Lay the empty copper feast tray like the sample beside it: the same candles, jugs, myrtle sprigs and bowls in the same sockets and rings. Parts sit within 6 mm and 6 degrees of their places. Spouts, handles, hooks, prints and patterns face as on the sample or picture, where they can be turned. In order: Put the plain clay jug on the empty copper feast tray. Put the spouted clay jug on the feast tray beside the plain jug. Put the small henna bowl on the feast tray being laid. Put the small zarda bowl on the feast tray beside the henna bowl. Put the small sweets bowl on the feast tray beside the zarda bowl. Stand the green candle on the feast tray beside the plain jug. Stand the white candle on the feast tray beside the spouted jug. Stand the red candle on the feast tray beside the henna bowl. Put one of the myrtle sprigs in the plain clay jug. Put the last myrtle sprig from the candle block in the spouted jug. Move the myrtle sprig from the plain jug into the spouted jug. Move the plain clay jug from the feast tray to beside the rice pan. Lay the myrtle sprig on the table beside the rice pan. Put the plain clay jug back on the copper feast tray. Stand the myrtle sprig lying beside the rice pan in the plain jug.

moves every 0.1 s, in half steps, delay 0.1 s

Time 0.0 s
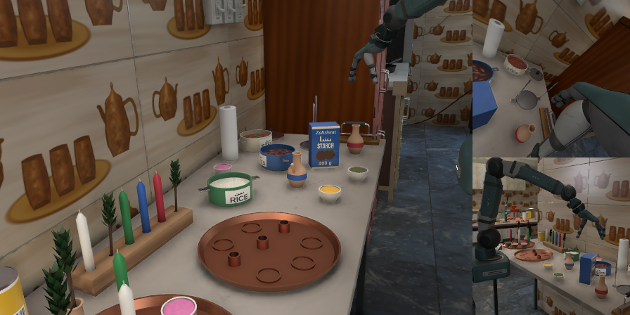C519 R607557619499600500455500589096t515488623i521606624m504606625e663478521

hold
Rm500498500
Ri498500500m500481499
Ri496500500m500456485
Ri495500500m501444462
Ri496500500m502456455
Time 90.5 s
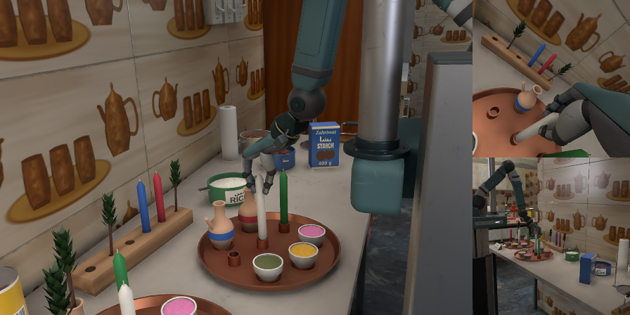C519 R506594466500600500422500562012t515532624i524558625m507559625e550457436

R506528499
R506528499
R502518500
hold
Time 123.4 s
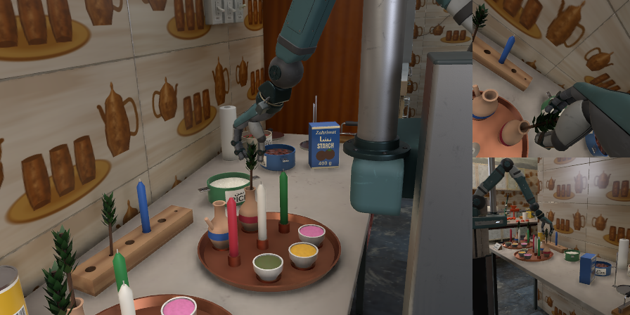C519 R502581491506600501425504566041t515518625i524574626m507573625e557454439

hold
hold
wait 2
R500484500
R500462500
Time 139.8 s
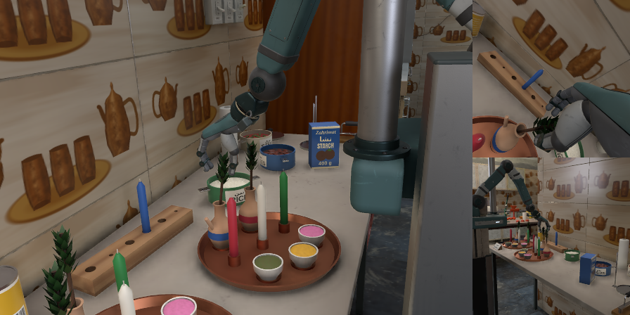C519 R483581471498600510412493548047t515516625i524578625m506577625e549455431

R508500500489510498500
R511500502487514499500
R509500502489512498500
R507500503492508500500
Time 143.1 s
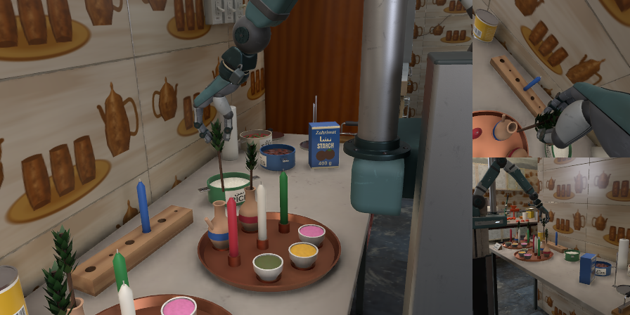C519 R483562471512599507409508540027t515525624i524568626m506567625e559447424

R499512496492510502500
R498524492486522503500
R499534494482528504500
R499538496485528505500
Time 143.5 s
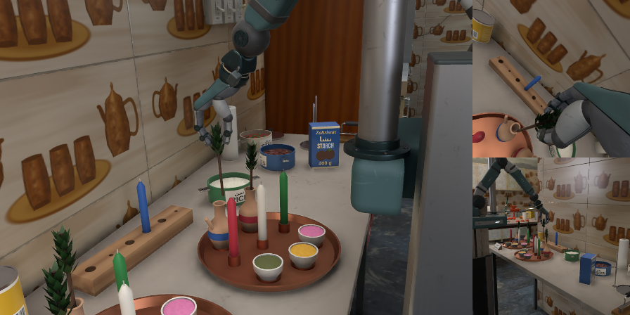C519 R483565470511599500413510548027t515525624i524568626m506567625e556449426

R500538498491518504500
R502536500
R502538500
R502540500
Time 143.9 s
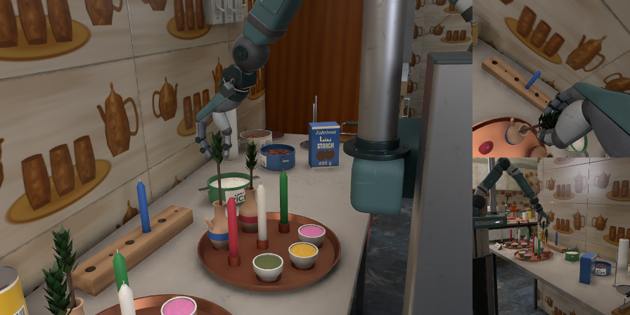C519 R483573469509599493418511556028t515525624i524567626m506568625e552452428

R502536498
R504528497
R502520498t500503501i500494500m500496501
R502514498
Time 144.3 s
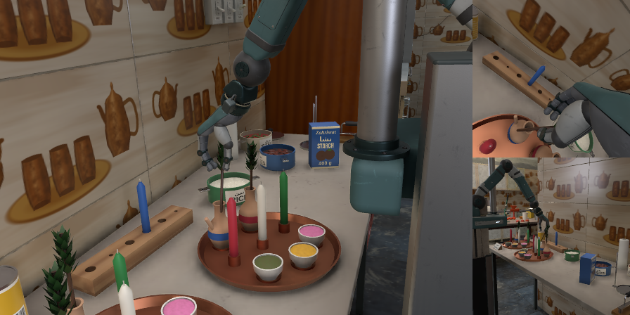C519 R483580469509599493418512556025t515527624i523567626m506567625e549455430

R500506500t500504500i500494499m500496500
Rt500506500i500494500m500494500
Rt500506500i500495500m500494500
Rt500505500i500496500
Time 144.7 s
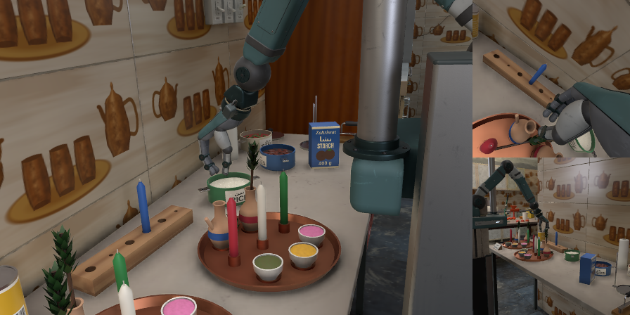C519 R483581469509599493418511556013t515532625i524559626m506561626e549455431

Rt500506500i500494500m500494500
Rt500506500i500494500m500494500
Rt500506500i500494500m500494500
R505496503t500488500i500513500m500514500
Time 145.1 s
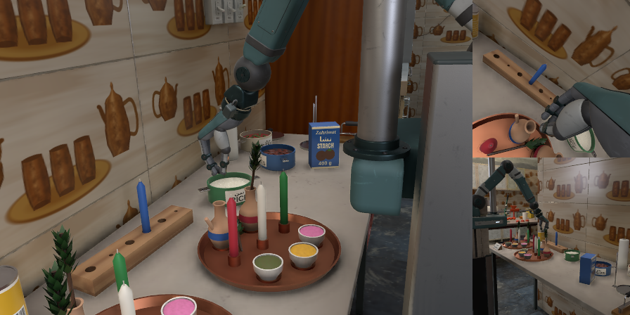C519 R483581469509599493418511556000t515539625i524553626m506554626e549455431

R512488510500504502500t500477500i501524500m500522500
R523472522503506504500
R538456535503510504500t500486499i500515499m500513499
R549444547505514505500
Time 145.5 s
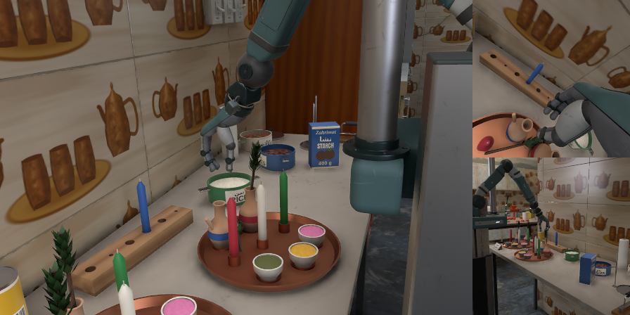C519 R485579471508599493419510558034t515522625i525571626m506571626e551454430

R554438552505514505500
R557438556505516505500
R559442555505516505500
R554458552507514505500
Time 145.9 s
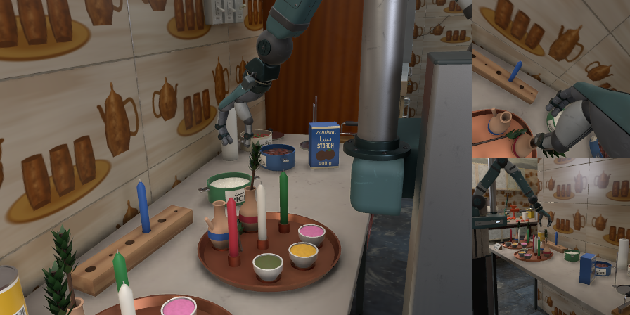C519 R497565483502600497426504567045t515517624i524577625m506577625e565445428

R544482544505512503500
R529506531502508502500
R516522517502504502500
R508524507
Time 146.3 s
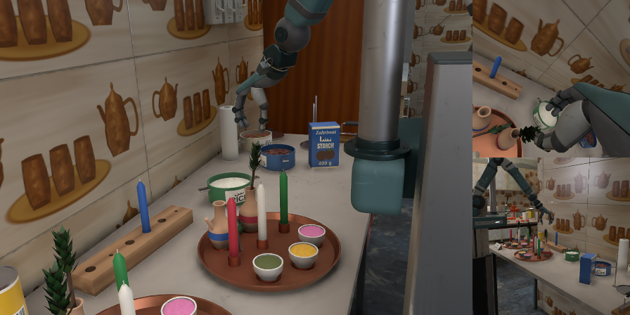C519 R504562490500600499431501573045t515517624i524577625m506577625e568444428

hold
hold
hold
R500514500
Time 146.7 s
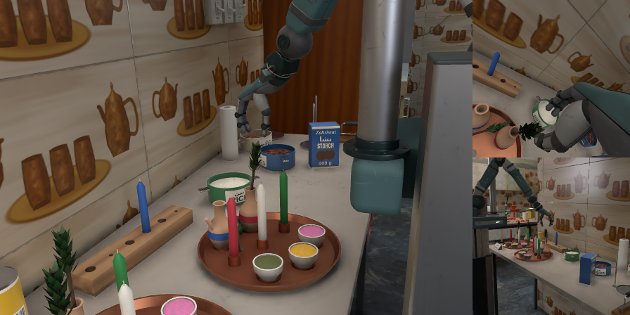C519 R505565490500600500432500573045t515517624i524577625m506577625e567445430

R500528500
R500540500
R500544500
R500546500
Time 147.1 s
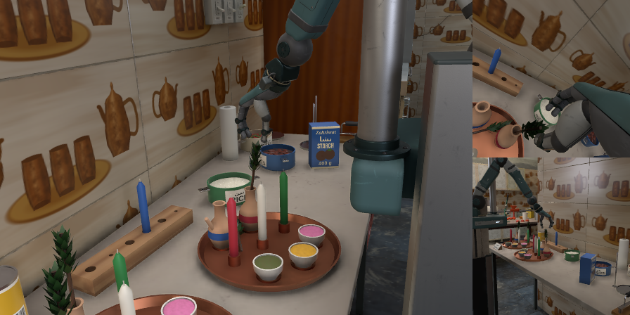C519 R505571491500600500432500573045t515517624i524577625m506577625e563449434

R500544500500500500500
R500540500
R502534500
R502520500
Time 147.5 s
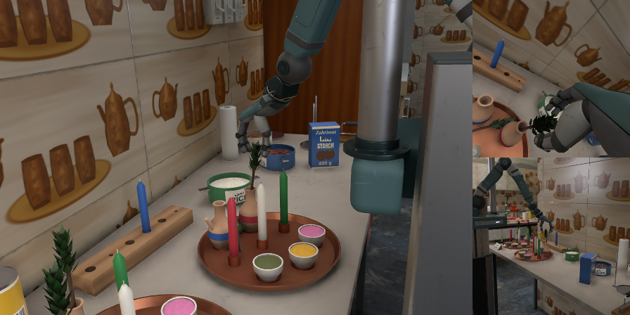C519 R505580491500600500432500573045t515517624i524577625m506577625e559453438

R502508500
hold
Rt500506500i500495500m500496500
hold
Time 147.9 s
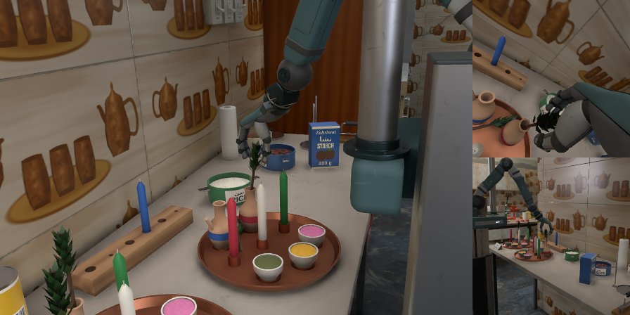C519 R505582491500600500432500573044t515517624i524576625m506576625e559453439

Ri500495500m500496500
Rt500504500i500495500m500496500
Rt500503500i500495500m500496500
Rt500503500i500495500m500496500
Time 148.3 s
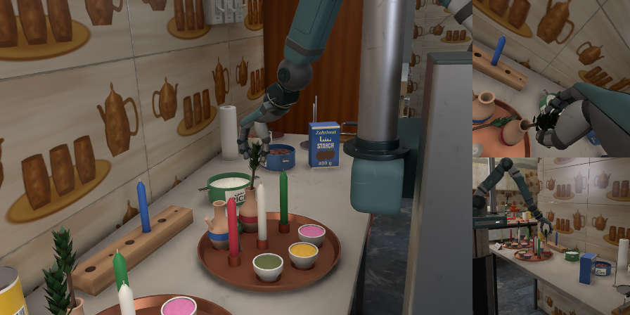C519 R505581491500600500432500573032t516524624i524570625m506571625e559453439

Rt500504500i500495500m500496500
Ri500495500m500496500
Rt500499500i499500500m500496500
Rm500496500
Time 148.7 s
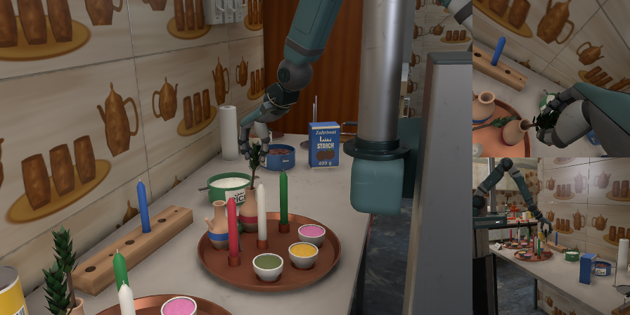C519 R505581491500600500432500573027t515525625i524566626m506567625e559453439

Rm500496501
Rm500498500
Rt500503500i500498500m500501500
hold
hold
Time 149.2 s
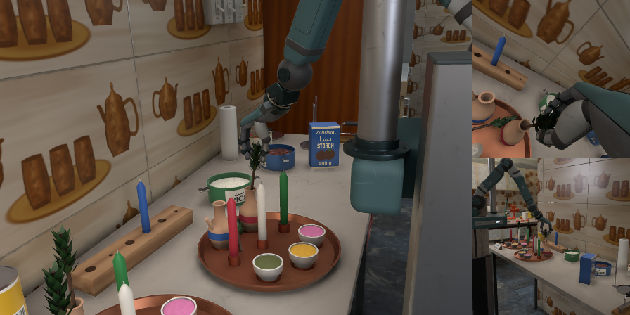C519 R505581491500600500432500573027t516524625i523567626m506565625e559453439

hold
R496484499499496496500
R489468498501490494500
R483452497502484489500
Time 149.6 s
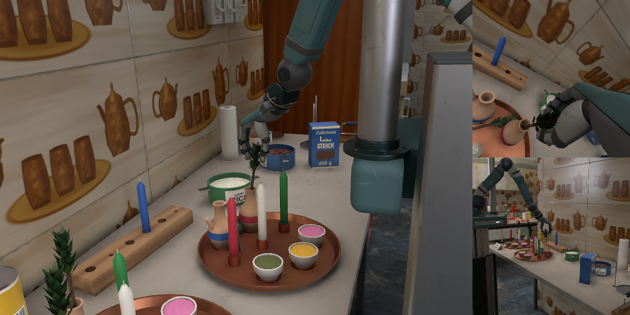C519 R505580491501600500431501572027t515525625i523567626m506565625e559453438

R481442498503482487500
R481436498503480487500
R485438497503480487500
R486450493502482489500
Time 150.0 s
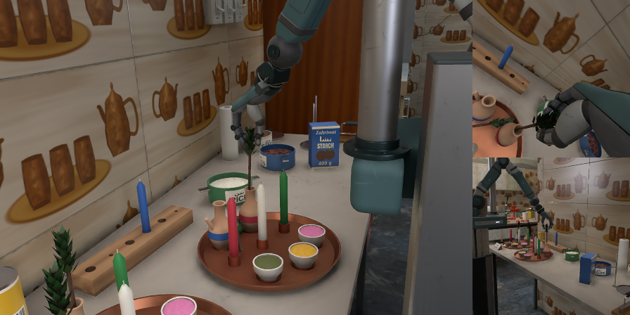C519 R501569490509600502423505563027t515525625i523567626m506565625e562448433

R485464487503486493500
R474482473502486498500
R463494459500486498500
R455500452500486500500
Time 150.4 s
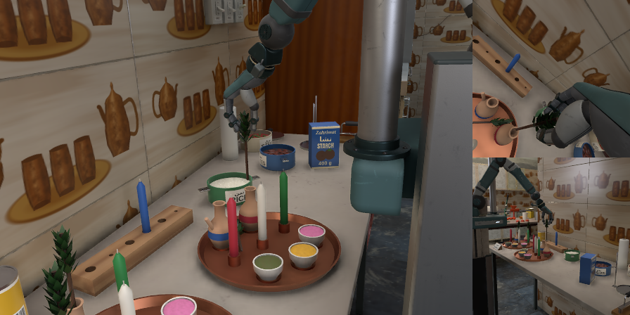C519 R498561488513599506416508554027t515525625i523567626m506565625e564446429

R453502451500486500500
R452502449500486500500
R455502450500486500500
R462502457500488500500
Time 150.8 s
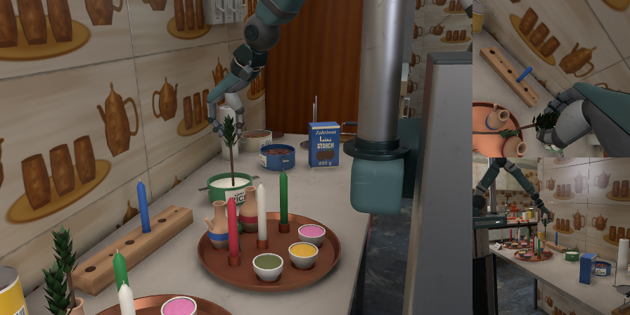C519 R488562477513599507410509544027t515525625i523567626m506565625e560447425

R470500465500492500500
R481500479
hold
R499500496500500500500
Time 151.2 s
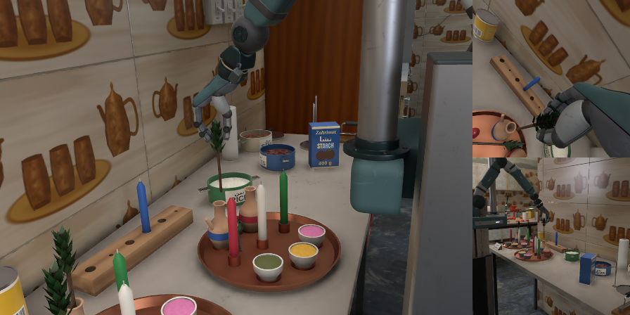C519 R482562471513599507408509539027t515525625i523567626m506565625e558447424

hold
hold
hold
R502512498498502502500
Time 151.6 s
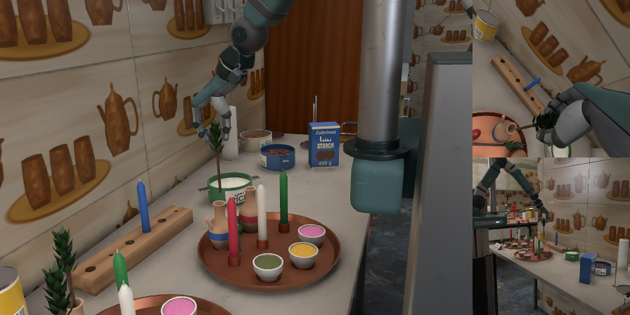C519 R482562471513599507408509539027t515525625i523567626m506565625e558447424

R501526496499506504500
R501536496497506507500
R502536498499506506500
R502538498498504502500
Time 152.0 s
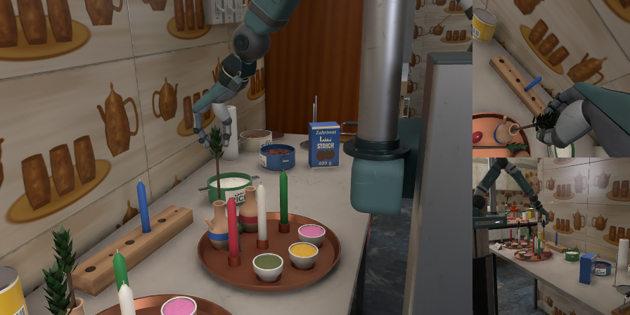C519 R482567470510599506409507542027t515525625i523567626m506565625e555449426

R502536500
R502538500
R502536500
R502534498
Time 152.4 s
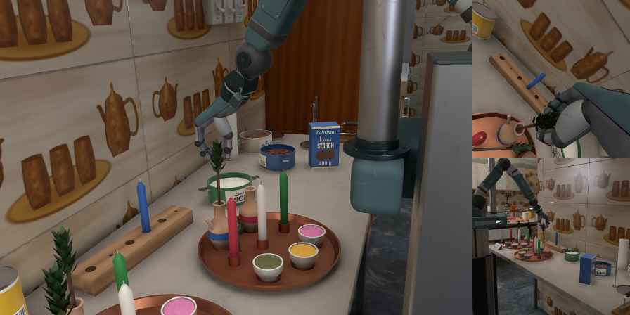C519 R483575470510599505410506543027t515525625i523567626m506565625e551453428

R502528498
R504522497
R502514500
R502508500
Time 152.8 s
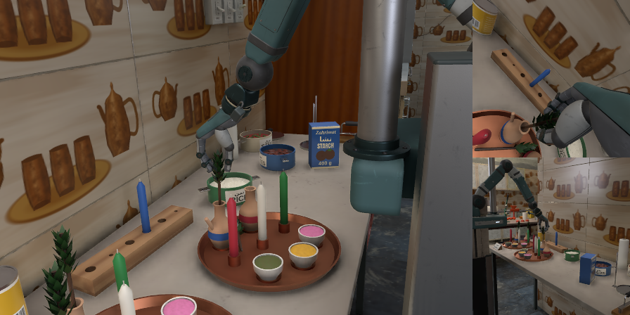C519 R483581470509599505410506543027t515525625i523567626m506565625e549455430

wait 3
R500498500
hold
hold
R500500498
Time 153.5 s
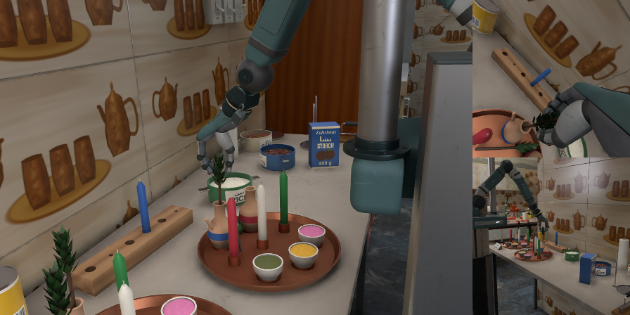C519 R483581470509599505410506543027t515525625i523567626m506565625e549455430

hold
hold
R500500500
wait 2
Rt500501500i500499500
Rt500499500i500500501
Rt500498500i500502500m500502500
Rt500496500i500504500m500505500
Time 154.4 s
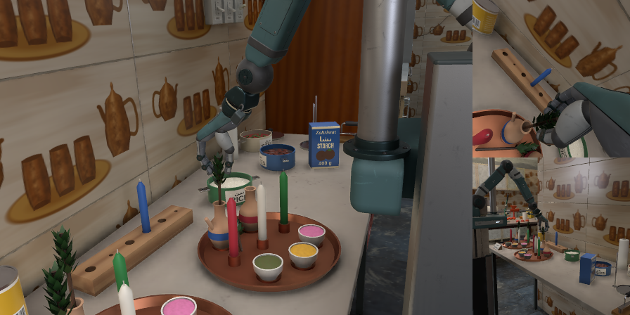C519 R483581469509599505410506543028t515524625i524567626m506565625e549455430

Rt500491500i500511499m500512500
Rt500493500m500510500
Ri500506500
hold
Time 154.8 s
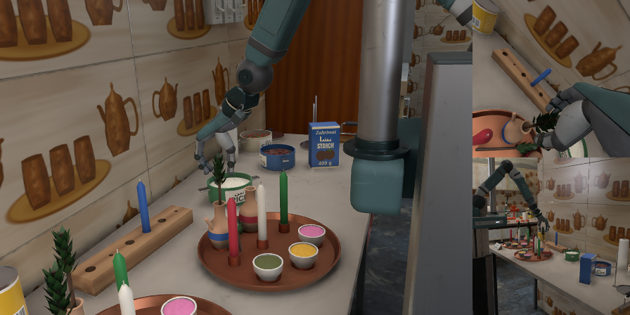C519 R483581469509599505410506543046t515516625i524578626m506577625e549455430

hold
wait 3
R500484500
R500464500t500502500i500498500m500498500
R502434500
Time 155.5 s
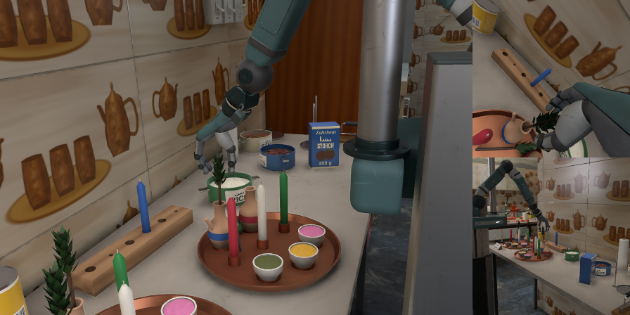C519 R483579470509599505410506543046t515516625i524577626m506577625e551453429

R502414502
R510418510500504502500
R519440521498510502500
R533478538497518505500
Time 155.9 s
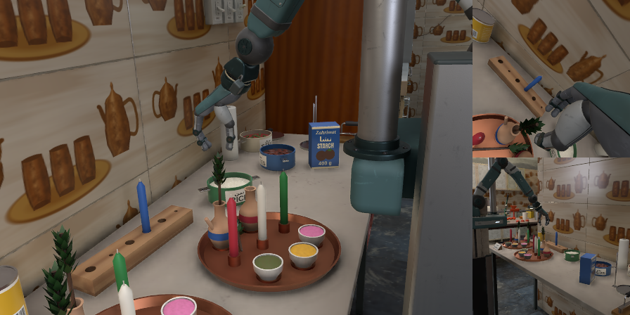C519 R484563471508600505411505545043t515518625i524576626m506575625e560446424

R544514552495526507500
R552548563495530507500
R554568564497528507500
R551586557499524506500
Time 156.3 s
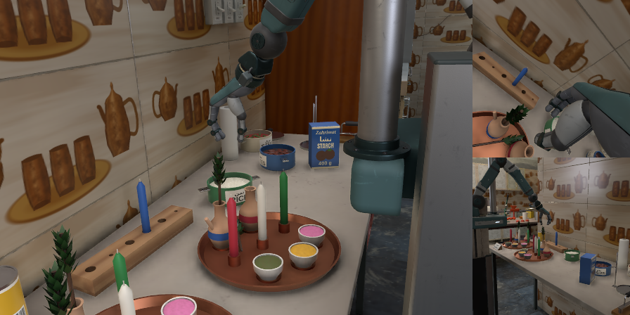C519 R491566479505600502419503558043t515518625i524575626m506575625e561447428

R542594546499520506500
R529598533499516506500
R519596523501510504500
R511576512
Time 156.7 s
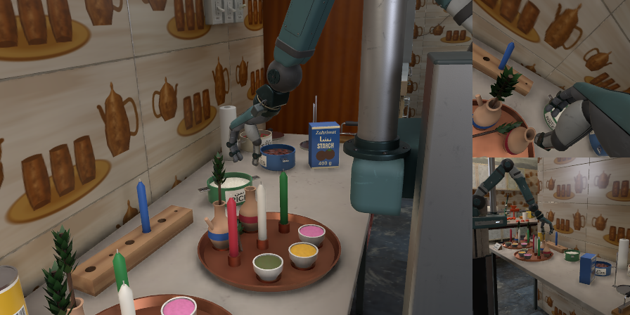C519 R500587489500600500429500570043t515518625i524575626m506575625e553459442

R507550505
R504524501500500500500
hold
hold
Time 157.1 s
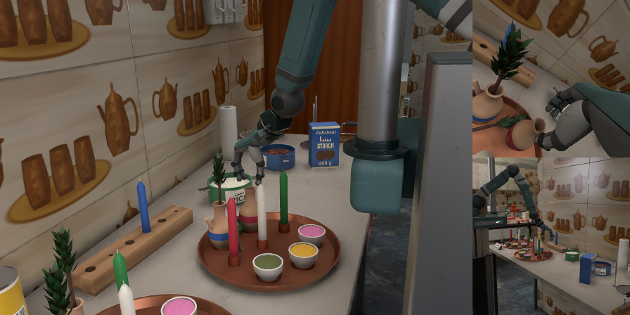C519 R501596490500600500430500571043t515518625i524575626m506575625e550464446

hold
R500508500
R500518500
R500530500
R500536500t500506500i500493500m500495500
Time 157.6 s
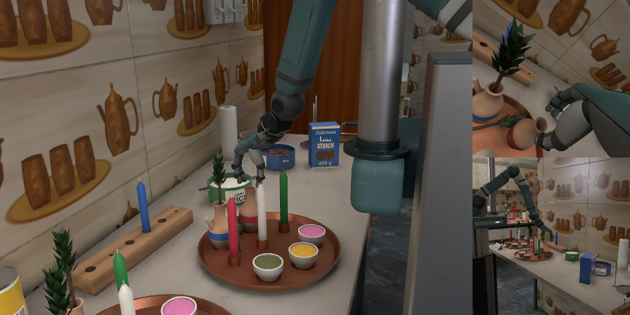C519 R501598490500600500430500571043t515518625i524575626m506575625e549465447

R500532500
R502524500i500492500m500495500
R500512500t500505500i500492500m500495500
Rt500505500i500492500m500495500
